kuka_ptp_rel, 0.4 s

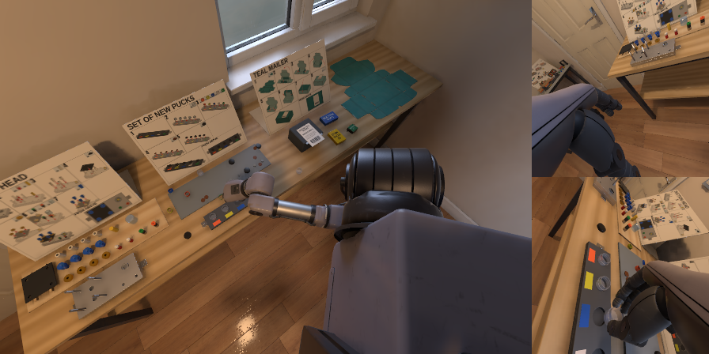R joints -21 10 113 6 -52 -20, 370 -330 56, 9 -26 -96, 94 34 0, 18, tips 15 29 124, 22 63 125, 5 62 125, -12 42 56, -28 40 51. L joints -29 19 141 8 -74 16, 320 309 187, 0 0 -100, -100 0 0, 96, tips 15 12 123, 26 -105 124, 5 -106 125, -16 -106 122, -40 -102 103. Torso joints 612. Base. Camera 176 -61 865, 11 -43 -89, -97 -25 0

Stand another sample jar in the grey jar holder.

R: PTP_REL {A1 -0.53, A2 -1.99, A3 -1.42, A4 -2.60, A5 3.27, A6 -1.28}
R: GRIP(3.1)
L: PTP_REL {A1 -0.10, A2 0.20, A3 0.03, A4 0.04, A5 0.07, A6 0.16}
